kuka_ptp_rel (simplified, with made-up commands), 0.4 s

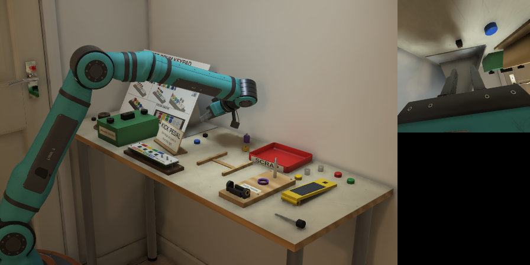R joints 26 25 84 48 97 -121, 809 -186 79, 2 81 -59, -100 2 1, 30. Base. Camera -677 -1452 737, 71 62 -35, 66 -75 -1

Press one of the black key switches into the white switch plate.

PTP_REL {A1 0.19, A2 0.66, A3 1.78, A4 -0.28, A5 -1.51, A6 -1.91}
